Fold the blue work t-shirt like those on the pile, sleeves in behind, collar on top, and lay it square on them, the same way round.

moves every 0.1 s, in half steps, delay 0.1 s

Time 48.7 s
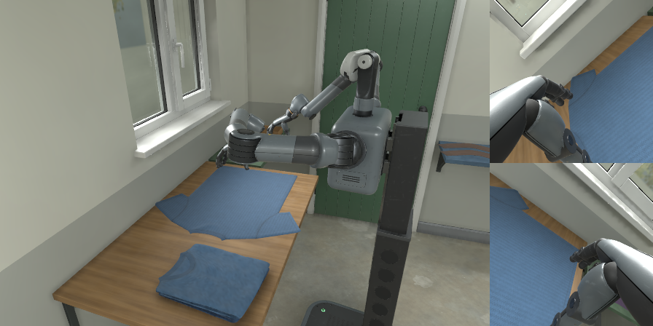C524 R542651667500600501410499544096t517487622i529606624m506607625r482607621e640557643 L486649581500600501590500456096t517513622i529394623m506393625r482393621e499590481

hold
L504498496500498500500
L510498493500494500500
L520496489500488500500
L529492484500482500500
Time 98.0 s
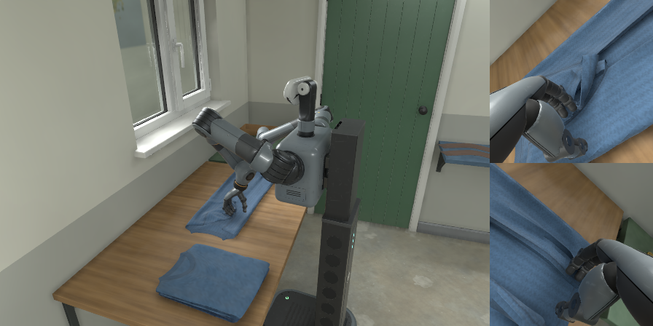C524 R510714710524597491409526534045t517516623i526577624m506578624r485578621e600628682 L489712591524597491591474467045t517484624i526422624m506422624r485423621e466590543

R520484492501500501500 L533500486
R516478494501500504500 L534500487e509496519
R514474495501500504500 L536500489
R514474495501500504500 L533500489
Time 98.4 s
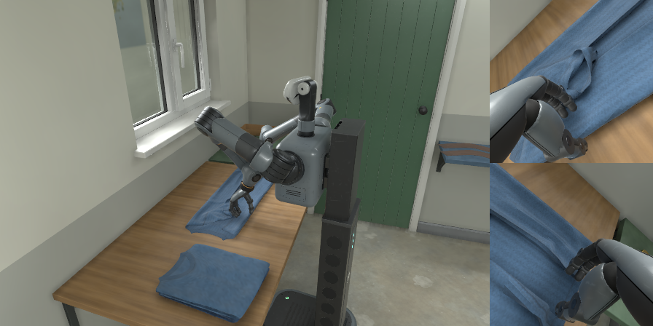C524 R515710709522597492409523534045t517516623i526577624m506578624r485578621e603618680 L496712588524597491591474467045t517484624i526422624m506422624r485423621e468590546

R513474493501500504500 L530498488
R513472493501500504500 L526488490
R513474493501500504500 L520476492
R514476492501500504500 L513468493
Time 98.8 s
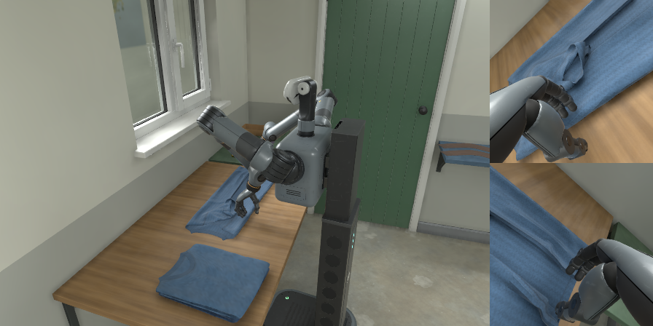C524 R517704707519598494408520534045t517516623i526577624m506578624r485578621e602605677 L502711586524597491591474467045t517484624i526422624m506422624r485423621e469590549

R514474492503500506500 L510464496
R514474492503500506500 L506464497
R513476491501500504500 L506466497
R513476491501500504500 L504466499
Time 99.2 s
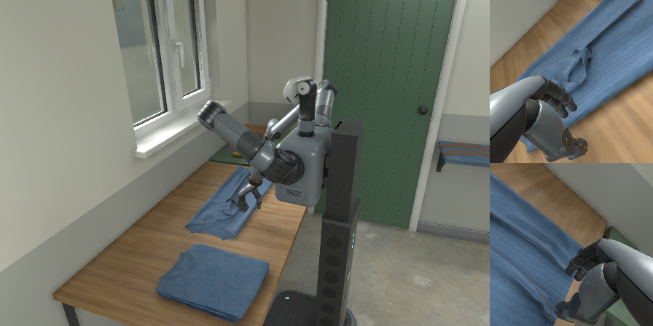C524 R520698706514599495407515534045t517516623i526577624m506578624r485578621e600593671 L504703585524597491591474467045t517484624i526422624m506422624r485423621e471584545

R513476491501500504500 L501466499
R515476489501500504500 L501464499
R513476491501500504500 L503464500
R510478490501500504500 L501468499
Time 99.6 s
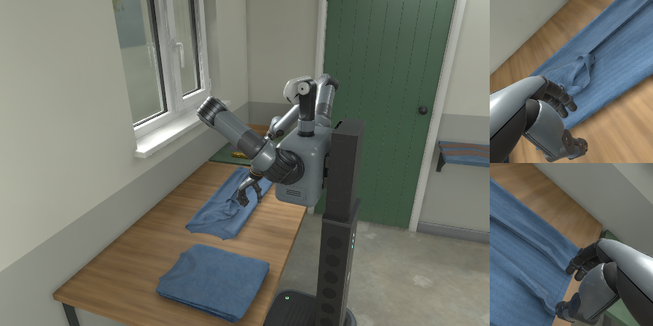C524 R523693704511599496407511535045t517516623i526577624m506578624r485578621e599584666 L505695585524597491591474467045t517484624i526422624m506422624r485423621e471579539

R509484492501500504500 L500474500
R509488495 L500482500e508486485
R503492494 L500488500
hold
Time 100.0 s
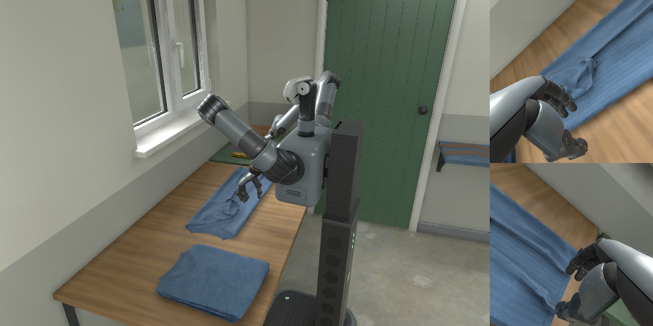C524 R525690702508600497407509535045t517516623i526577624m506578624r485578621e600580661 L505690584524597491591474467045t517484624i526422624m506422624r485423621e473576534

R500500500
hold
hold
L493500504
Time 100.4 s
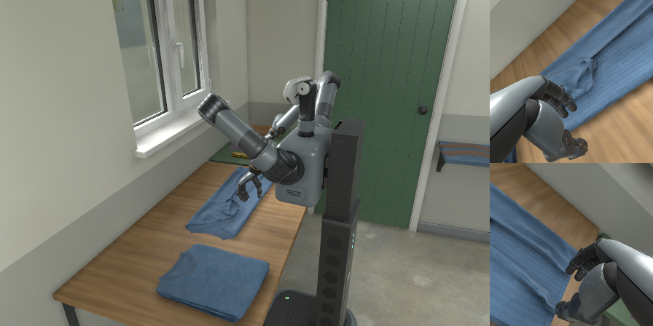C524 R525690702509600497407509535045t517516623i526577624m506578624r485578621e601580661 L505690585524597491591474467045t517484624i526422624m506422624r485423621e473575534

L484502506500498500500
L471504510500496497500
L458506514500494497500
L448508518500492497500
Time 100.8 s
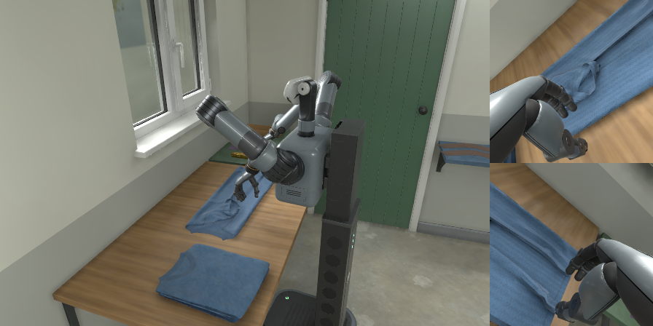C524 R525690702509600497407509535045t517516623i526577624m506578624r485578621e601580661 L501690587526596491591473469045t517484624i526422624m506422624r485423621e472577532

L443512520499492499500
L440514523497492497500
L441514525500492497500
L441516522500492497500e487518498
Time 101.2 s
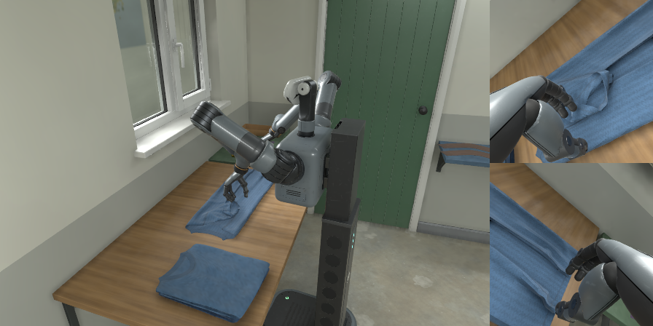C524 R525690702509600497407509535045t517516623i526577624m506578624r485578621e601580661 L488693591528596492592471475045t517484624i526422624m506422624r485423621e467581529

L441518522500492497500
L440520523500492497500
L437522526500492497500
L435524527500492497500
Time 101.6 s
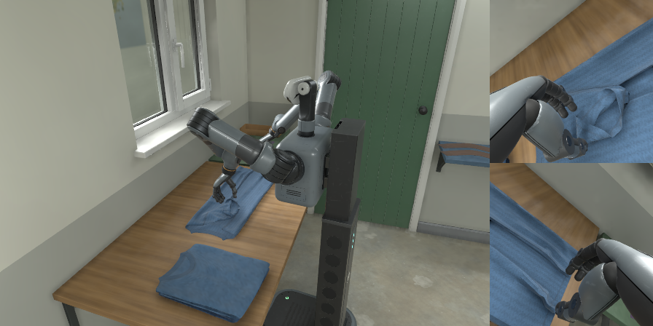C524 R525689702509600497407509535045t517516623i526577624m506578624r485578621e600580661 L475697597531595493593468480045t517484624i526422624m506422624r485423621e464586529

L438526524499492499500
L454532518499494499500
L471536513500494497500
L486542508
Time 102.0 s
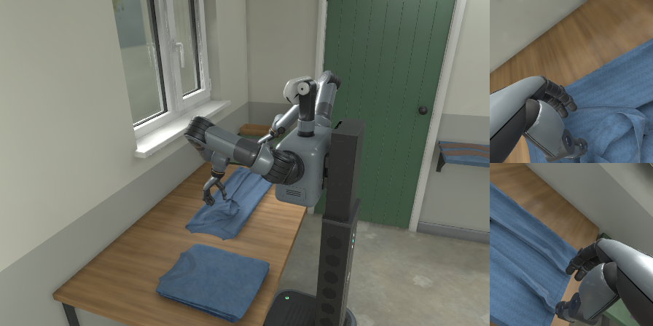C524 R525690702509600497407509535045t517516623i526577624m506578624r485578621e600580661 L463703602534594494593466486045t517484624i526422624m506422624r485423621e460594531

L493542504
L499534501
L501524501e501508516
L501512501
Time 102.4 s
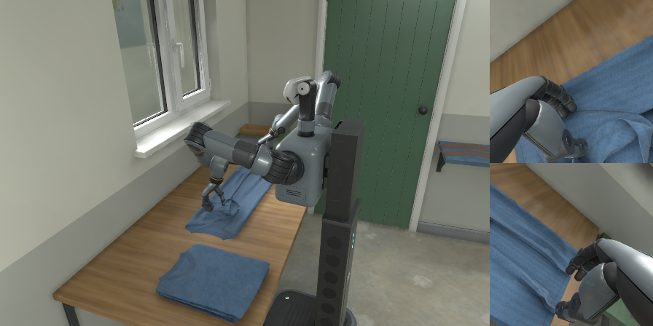C524 R525690702509600497407509535045t517516623i526577624m506578624r485578621e600580661 L462711603534594495593465487045t517484624i526422624m506422624r485423621e459600534

hold
hold
hold
L503500497
L509500498
